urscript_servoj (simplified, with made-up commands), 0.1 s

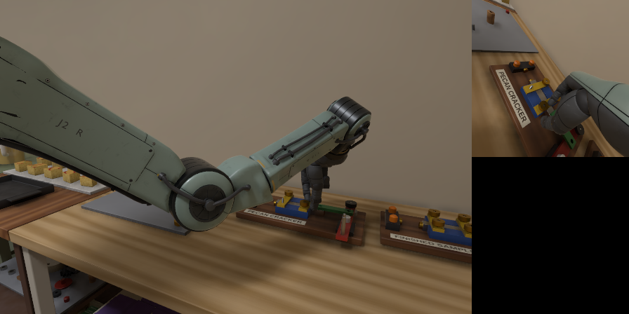R joints 36 46 68 33 -96 -57, 698 -303 69, 0 0 -100, 87 49 0, 16, tips 20 32 149, 20 82 150, 8 52 89, -13 48 80. Torso joints 577. Base. Camera -17 -432 362, 87 43 -24, 44 -90 0
servoj([0.6312, 0.7966, 1.1926, 0.5829, -1.6673, -0.9868])
rq_move(220)
set_thumb([0.020, 0.032, 0.149])
set_index([0.020, 0.082, 0.150])
set_middle([0.008, 0.052, 0.089])
set_ring([-0.013, 0.048, 0.080])
set_torso([0.577])
set_base([0.000, 0.000, 0.0000])

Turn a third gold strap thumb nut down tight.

servoj([0.5949, 0.7965, 1.1992, 0.5668, -1.6509, -0.9571])
rq_move(222)
set_thumb([0.019, 0.032, 0.149])
set_index([0.020, 0.081, 0.150])
set_middle([0.008, 0.052, 0.090])
set_base([0.000, 0.000, -0.0010])
